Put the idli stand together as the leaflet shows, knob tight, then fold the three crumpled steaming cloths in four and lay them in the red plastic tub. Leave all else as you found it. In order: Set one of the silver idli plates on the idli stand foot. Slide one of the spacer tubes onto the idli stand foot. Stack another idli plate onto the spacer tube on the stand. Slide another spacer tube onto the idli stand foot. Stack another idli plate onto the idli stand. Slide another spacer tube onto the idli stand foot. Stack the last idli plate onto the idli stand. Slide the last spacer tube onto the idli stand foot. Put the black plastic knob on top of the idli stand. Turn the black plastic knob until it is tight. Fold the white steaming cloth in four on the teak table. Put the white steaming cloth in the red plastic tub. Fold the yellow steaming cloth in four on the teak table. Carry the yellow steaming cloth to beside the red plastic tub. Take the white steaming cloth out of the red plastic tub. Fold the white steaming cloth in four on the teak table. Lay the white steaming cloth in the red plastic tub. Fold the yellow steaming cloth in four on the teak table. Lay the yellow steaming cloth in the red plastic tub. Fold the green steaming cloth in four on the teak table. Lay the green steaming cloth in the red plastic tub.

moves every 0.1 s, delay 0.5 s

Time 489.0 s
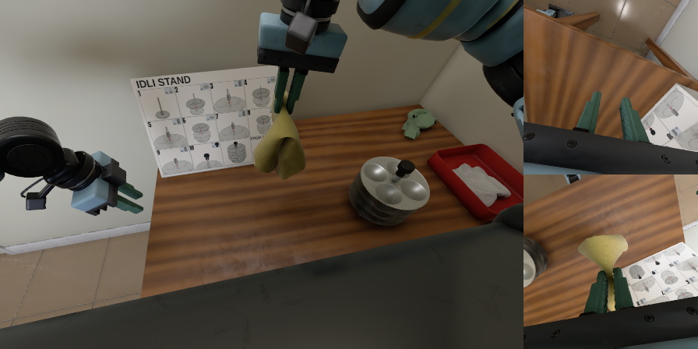C552 R512554329487599497401487498010e590524314 L430605308524597509465500594029e366543245

hold
hold
hold
hold
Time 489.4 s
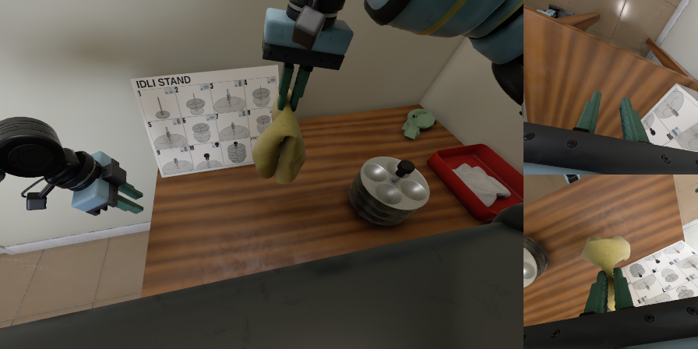C552 R512553329487599497401487499010e591524314 L430605308524597509465500594029e366543245

hold
hold
hold
hold
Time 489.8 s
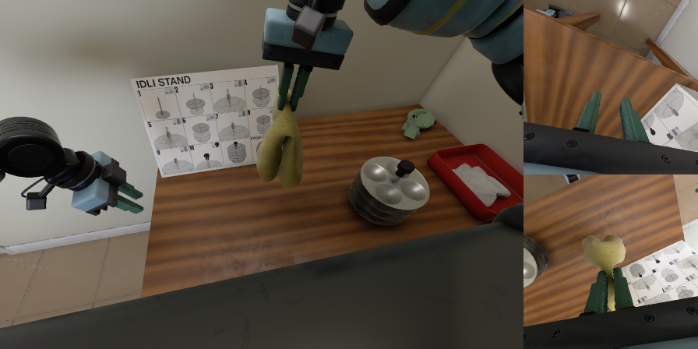C552 R512553329487599497401487499010e591524314 L430605308524597509465500594029e366543245

hold
hold
hold
hold
